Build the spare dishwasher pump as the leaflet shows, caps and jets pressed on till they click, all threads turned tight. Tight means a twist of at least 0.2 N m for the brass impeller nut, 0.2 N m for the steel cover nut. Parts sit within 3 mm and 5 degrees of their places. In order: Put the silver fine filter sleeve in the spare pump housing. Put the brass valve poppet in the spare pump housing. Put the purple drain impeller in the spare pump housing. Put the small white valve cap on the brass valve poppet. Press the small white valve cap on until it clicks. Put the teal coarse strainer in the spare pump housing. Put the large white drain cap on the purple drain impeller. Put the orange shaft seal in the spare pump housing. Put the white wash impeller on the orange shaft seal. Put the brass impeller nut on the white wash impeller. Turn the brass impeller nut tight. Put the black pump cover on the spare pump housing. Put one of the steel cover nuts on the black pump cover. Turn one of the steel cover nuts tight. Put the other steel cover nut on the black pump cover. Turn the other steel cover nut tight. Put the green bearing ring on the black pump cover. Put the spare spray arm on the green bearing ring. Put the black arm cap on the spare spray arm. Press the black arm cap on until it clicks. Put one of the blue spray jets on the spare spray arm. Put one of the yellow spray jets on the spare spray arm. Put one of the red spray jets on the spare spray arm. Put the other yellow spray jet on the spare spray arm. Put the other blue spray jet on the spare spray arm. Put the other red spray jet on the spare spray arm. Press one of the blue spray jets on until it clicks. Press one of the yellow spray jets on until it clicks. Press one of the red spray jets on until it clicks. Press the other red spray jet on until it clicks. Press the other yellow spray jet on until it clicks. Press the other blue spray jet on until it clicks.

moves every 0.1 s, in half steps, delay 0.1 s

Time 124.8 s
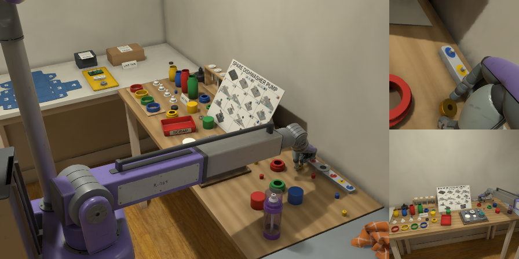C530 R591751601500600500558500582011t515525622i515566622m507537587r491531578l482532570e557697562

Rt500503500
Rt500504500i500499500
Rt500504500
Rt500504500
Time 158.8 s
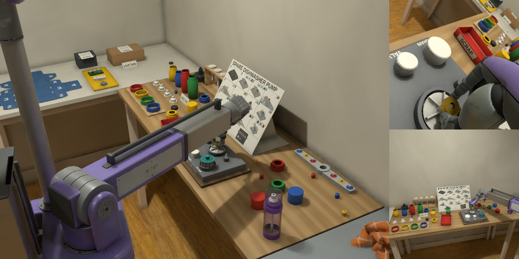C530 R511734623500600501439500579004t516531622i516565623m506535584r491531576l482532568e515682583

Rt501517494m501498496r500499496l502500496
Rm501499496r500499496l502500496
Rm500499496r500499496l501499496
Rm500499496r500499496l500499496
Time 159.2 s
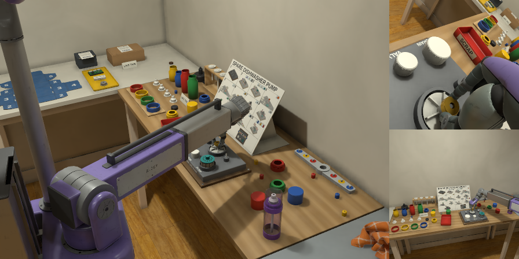C530 R511734623500600501439500579003t516531622i516565623m507533579r492530572l484531563e515682584

Rm500499496r500499496l500499496
Rm500499496r500499496
Rm500499496r500499496l501500498
R500496498500508500500t503529486i505471489m500500497r500500496l500501499
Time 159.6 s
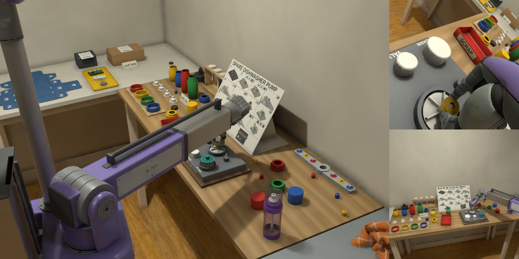C530 R511734623500600501439500579002t516531622i516565623m507532574r492528568l483530559e515682584

R500496498500522500500t506542474i509456477
R500496498500534500500t507545471i510453474m500501498r500500497
R500496498500538500500t507545471i510453473r500500497l501500500
R500496498500540498500i510452473m500500498
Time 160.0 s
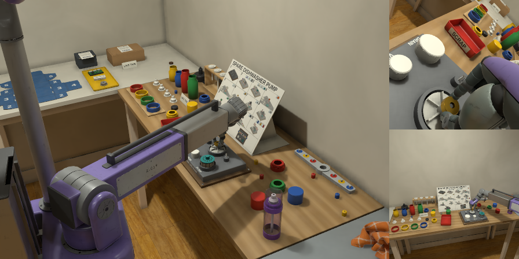C530 R511734623500600500456500590001t515532621i516565623m507533571r492529566l483531557e511682580

R500496498500540498500
R500496498502540500500r500500497
R500496500502540500500
R500496500500540500500
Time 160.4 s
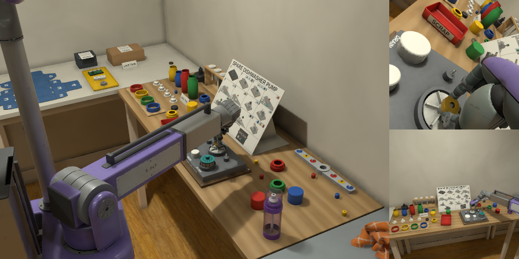C530 R511734623500600501483499599001t513533621i517565623m507532570r492528565l483531557e504682576

R500496500500540498500
R502496500500540498500
R502496500500540498500t512544471
R502496500500540500500
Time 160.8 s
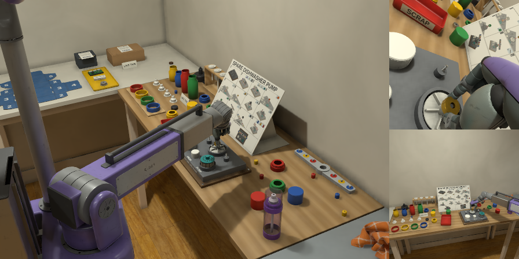C530 R511734623500600501510499599001t511533621i517564623m507532570r492528564l483531557e497682574

R502496498500540500500
R502496498500540500500
R502496498500540498500
R502496498500540498500t514544471i509452473
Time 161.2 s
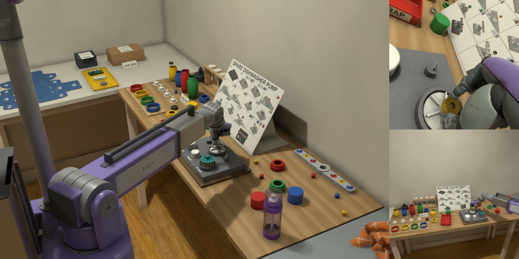C530 R511734623500600501537499593001t510533621i517564623m507532570r492528564l483531557e490682574

R502496498500540500500
R504496499500542500500
R504496499498542500500t516544470
R502496498498536498500
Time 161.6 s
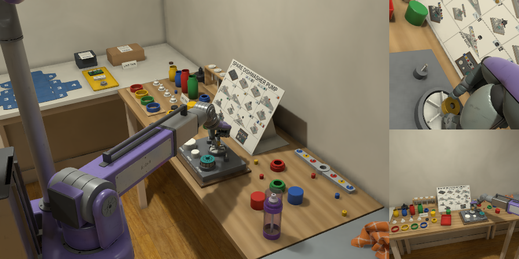C530 R511734623500600501561499579001t510533621i517564623m507532570r492528564l483531557e484682577

R502496498500526498500
R502496498500518500500
R505496497498514500500t517545469
R505496497498514500500
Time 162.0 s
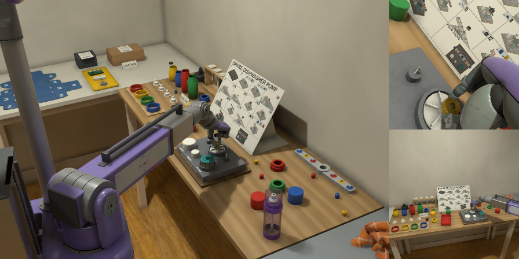C530 R511734623500600501572499570001t510532621i517564623m507532570r492528564l483531557e481682578

R505496497500514500500
R503496497500516500500
R503496497498516500500t519545468i510453473
R500498498500498500500
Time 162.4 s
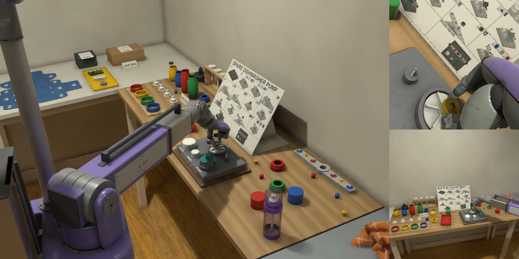C530 R511734623500600501578499563001t510532621i517564623m507532570r492528564l483531557e479682580

hold
Ri510454474
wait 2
R502496498498502500500t517539477i507460481r500500499
R505494497496502501500t508516494i502484496l500500501
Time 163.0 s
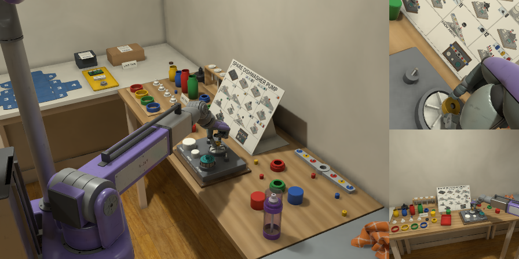C530 R511734623500600502575499566001t511532621i517564623m507532570r492528564l483531557e480682579

Rt500500499i500501500r499500500l500500499
Rt500500499r499500500l501500500
Rt500501500i499501500r500500499l501500500
Rt500501500i499501500r501500500l500500501
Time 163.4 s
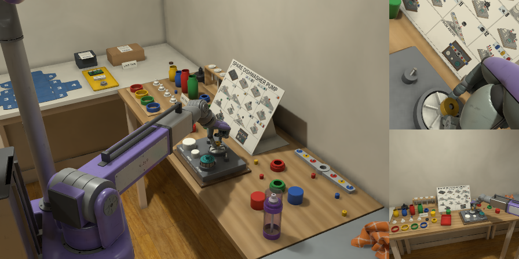C530 R511734623500600500576500565005t510529621i517566623m507532570r492528565l483531556e481681580

Rt500499500i500502500
Rt502494499i500507500m500500503r500500503l500500502
Rt503490500i499510500m500499507r499501506l500500509
Rt504493500i499508500m500502510r499500506l500500506
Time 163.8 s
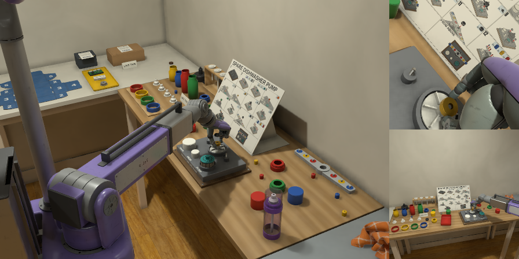C530 R512733623500600500576500565013t512524621i516573623m507532573r492528568l483531559e481681580

Rt503497501i499503500m499504510r499502508l499501509
R497486495t502502500m499504510r499502507l499502509
R494466490t501512498i500490499m500502505r500502504l500502506
R483452474t500501500i499499500m500501504r500501503l500501504
